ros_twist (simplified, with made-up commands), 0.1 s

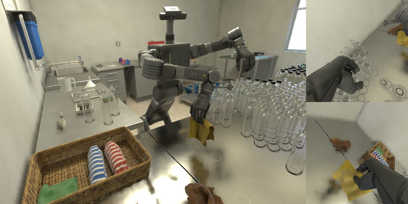R 481 -198 194, 0 4 -100, 23 -97 -4, 0, tips 17 47 121, 20 61 126, 4 58 124, -13 53 122, -28 55 109. L 442 182 393, 0 0 -100, -96 27 0, 31, tips 15 -24 125, 21 -70 126, 4 -70 126, -13 -71 121, -28 -73 109. Base. Camera 946 -805 604, -77 51 -38, 57 82 -4

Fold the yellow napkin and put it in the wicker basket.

right_twist: {linear: {x: -0.037, y: -0.150, z: 0.060}, angular: {x: -0.10, y: -0.01, z: 0.13}}
right_gripper: {position: 0.000}
right_thumb: {thumb_x: 0.000, thumb_y: 0.000, thumb_z: 0.000}
right_index: {index_x: 0.000, index_y: 0.000, index_z: 0.000}
right_middle: {middle_x: 0.000, middle_y: 0.000, middle_z: 0.000}
right_ring: {ring_x: 0.000, ring_y: 0.000, ring_z: 0.000}
right_little: {little_x: 0.000, little_y: 0.000, little_z: 0.000}
left_twist: {linear: {x: 0.000, y: 0.000, z: 0.000}, angular: {x: 0.00, y: 0.00, z: 0.00}}
left_gripper: {position: 0.032}
left_thumb: {thumb_x: 0.000, thumb_y: 0.000, thumb_z: 0.000}
left_index: {index_x: 0.000, index_y: 0.000, index_z: 0.000}
left_middle: {middle_x: 0.000, middle_y: 0.000, middle_z: 0.000}
left_ring: {ring_x: 0.000, ring_y: 0.000, ring_z: 0.000}
left_little: {little_x: 0.000, little_y: 0.000, little_z: 0.000}
cmd_vel: {linear: {x: 0.000, y: 0.000}, angular: {z: 0.00}}
